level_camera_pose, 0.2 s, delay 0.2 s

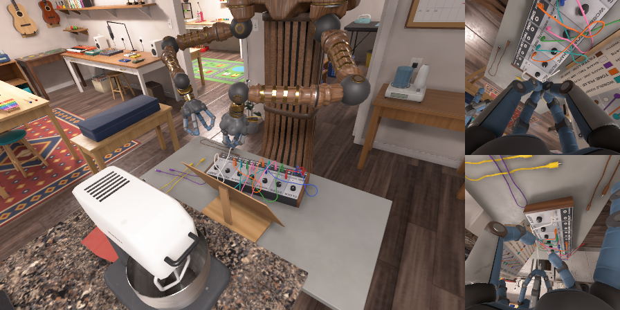R -211 645 1095, 30 87 -38, 96 -27 12, 43, tips 0 -31 163, 146 0 157, 0 32 163, -146 0 157. L -59 622 938, -19 95 23, 74 29 -61, 5, tips 0 11 179, 12 1 179, 1 -14 179, -12 0 179. Base. Camera 879, -5 59 80, 100 9 0
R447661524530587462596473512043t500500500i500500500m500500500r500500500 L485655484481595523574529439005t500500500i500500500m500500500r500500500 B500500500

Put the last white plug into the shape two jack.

R441681534514597481595481474043t500500501i500500501 L495666503492599510551513415000t500469477i456500463m500543463r544500463
